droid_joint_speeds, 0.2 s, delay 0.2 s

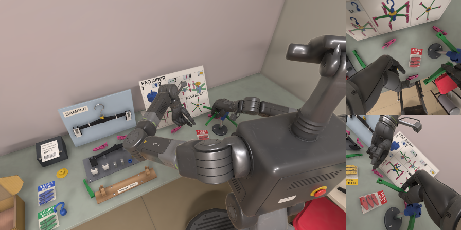R joints 46 33 -65 118 19 -61 46, 453 -11 961, 27 16 -95, 80 51 31, 0, tips 15 40 124, 16 52 125, 6 46 63, -10 43 55, -22 42 51. L joints 53 35 -53 85 83 -94 74, 433 122 948, -62 -59 -52, -53 -17 83, 11, tips 15 -28 125, 15 -66 126, 6 -43 74, -10 -40 66, -21 -39 60. Torso joints 368. Base. Camera -267 409 1709, 71 -19 -68, -24 -97 1

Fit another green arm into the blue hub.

[0.11, 0.03, 0.16, -0.19, 0.60, -0.18, 0.05, 1.00, 0.000, 0.000, 0.000, 0.000, 0.000, 0.000, 0.000, 0.000, 0.000, 0.000, 0.000, 0.000, 0.000, 0.000, 0.000, 0.00, 0.00, 0.00, 0.00, 0.00, 0.00, 0.00, 0.89, 0.000, 0.000, 0.000, 0.000, 0.000, 0.000, 0.000, 0.000, 0.000, 0.000, 0.000, 0.000, 0.000, 0.000, 0.000, 0.000, 0.000, 0.000, 0.00]
